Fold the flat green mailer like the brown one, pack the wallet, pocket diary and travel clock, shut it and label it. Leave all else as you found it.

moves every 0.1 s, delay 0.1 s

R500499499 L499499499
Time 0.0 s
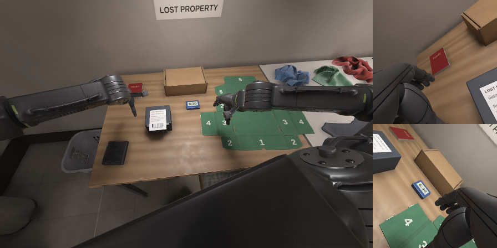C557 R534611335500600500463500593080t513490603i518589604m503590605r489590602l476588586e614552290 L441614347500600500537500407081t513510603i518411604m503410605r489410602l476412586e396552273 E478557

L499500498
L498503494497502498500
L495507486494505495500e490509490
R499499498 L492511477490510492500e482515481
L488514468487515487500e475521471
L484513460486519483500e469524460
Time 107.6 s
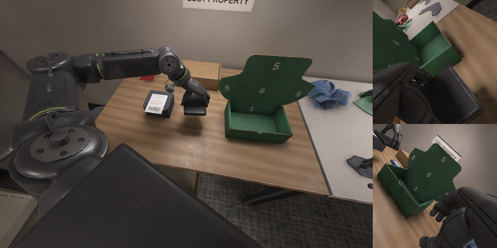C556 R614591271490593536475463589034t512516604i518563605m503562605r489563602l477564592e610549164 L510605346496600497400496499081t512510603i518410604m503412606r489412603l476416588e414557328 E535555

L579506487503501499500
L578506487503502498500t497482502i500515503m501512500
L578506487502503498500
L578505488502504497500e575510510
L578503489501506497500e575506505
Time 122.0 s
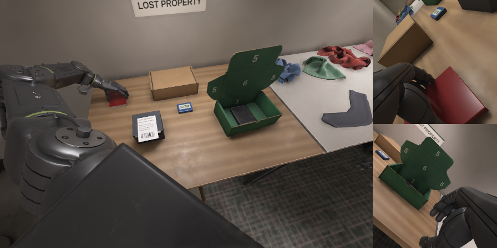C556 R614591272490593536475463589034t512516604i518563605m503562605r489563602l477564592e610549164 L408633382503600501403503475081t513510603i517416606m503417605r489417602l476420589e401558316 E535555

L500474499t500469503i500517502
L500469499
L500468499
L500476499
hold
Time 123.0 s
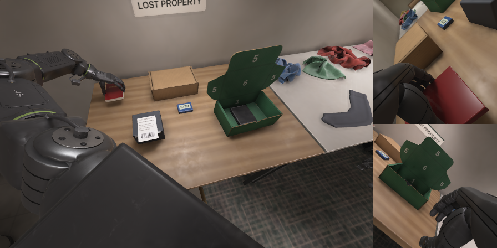C556 R614591272490593536475463589034t512516604i518563605m503562605r489563602l477564592e610549164 L408621382503600501403504475081t513510603i517417606m503417605r490417602l476420589e397551312 E535555

L558468467498508500500e482474473
L565465462498508500500e485476475
L569466461498508499500
L570468461498507499500
L571469461498506499500t498471503
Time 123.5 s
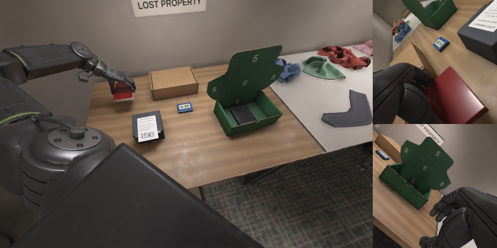C556 R614591272490593536475463589034t512516604i518563605m503562605r489563602l477564592e610549164 L428611372503600498401502484081t513510603i517417606m503417605r490417602l476420589e392542303 E535555

L572471461498506498500
L572473460498505498500
L573476461498504498500
L574478461499503497500
L575480462
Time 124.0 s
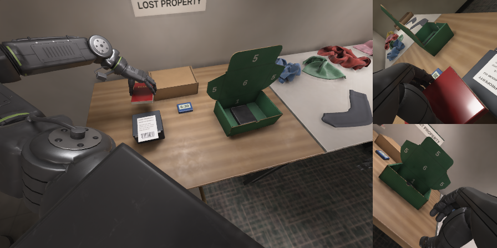C556 R614591272490593536475463589034t512516604i518563605m503562605r489563602l477564592e610549164 L457600357503600495400503491081t512510603i517417606m503417605r490417602l476420589e391538301 E535555

L576483463500501497500
L576485464500500496500t499472503
L577488466500499496500
L579491468500498496500
L580494471501496496500e544548547
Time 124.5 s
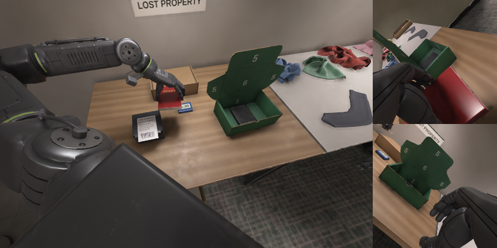C556 R614591272490593536475463589034t512516604i518563605m503562605r489563602l477564592e610549164 L483594344505600495400505493081t512511603i517417606m503417605r490417602l476420589e396545310 E535555

L581497474502495495500
L582500477502494496500
L583504481503493496500
L584508488503492497500
L584512494503491497500
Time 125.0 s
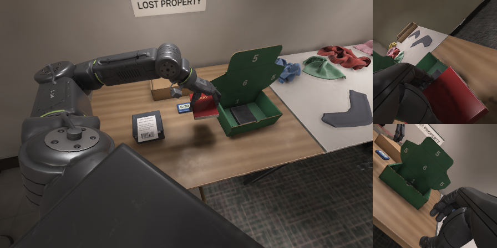C556 R614591271490593536475463589034t512516604i518563605m503562605r489563602l477564592e610549164 L518594333509600497401509487081t512511603i517417606m503417605r490417602l476420589e418565329 E535555

L583516503503491499500t500472504
L581519512503491500500
L576522523502492502500
L571523533501494504500e575507501
L561523539501496505500e567500498
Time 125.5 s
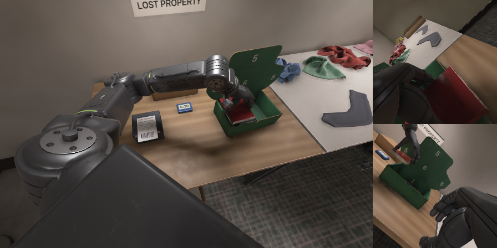C556 R614591271490593536475463589034t512516604i518563605m503562605r489563602l477564592e609549164 L551601336509600501403509476081t512511603i517417606m503418605r490418602l476420589e451577336 E535555

L550519540501497505500t500473504i499516502m500509501e557495497
L532513529
L517507516
L506502507
hold
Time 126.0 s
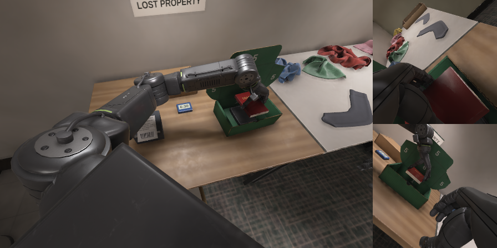C556 R614591271490593536475463589034t512516604i518563605m503562605r489563602l477564592e609549164 L569608349503600501404503472081t513511603i517418606m503418606r490418602l476420589e471576335 E535555

L499500501500500500500
hold
hold
L496506506
L493513512
